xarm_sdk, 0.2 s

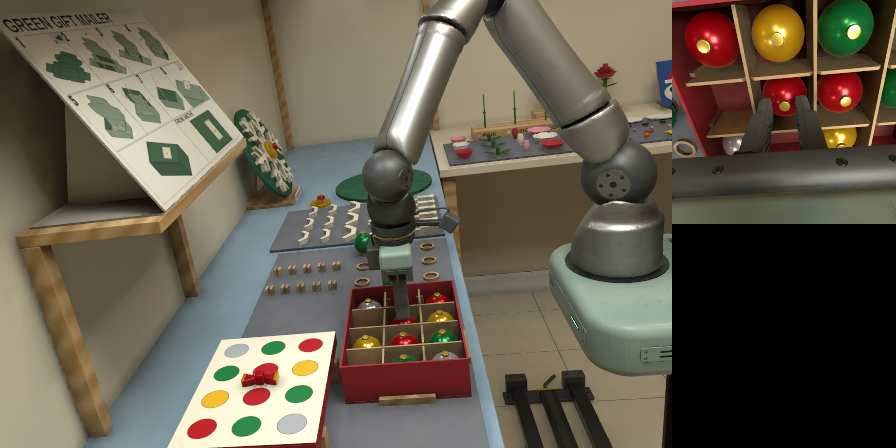R 415 132 78, 0 0 -100, 1 100 0, 21. Base. Camera 384 972 551, 13 -93 -35, -99 -8 -14
arm.set_servo_cartesian([415.2, 131.5, 78.3, 179.9, 0.2, 179.3])
arm.set_gripper_position(164)
base.move(0.0, 0.0, 0.0)

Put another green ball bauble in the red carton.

arm.set_servo_cartesian([416.2, 121.4, 98.3, 179.9, 0.3, 179.3])
